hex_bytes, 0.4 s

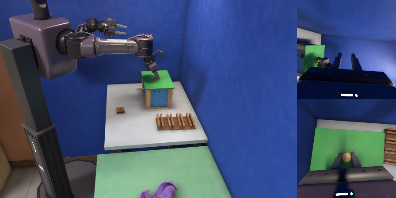R 70 724 1385, 41 91 13, 30 0 -96, 29. L -147 452 1489, 90 25 35, 23 -97 8, 30. Base. Camera 1766, 1 55 84, 100 -2 0

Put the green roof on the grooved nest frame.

7F87FE803800800800800800800800800800800BA2800800800
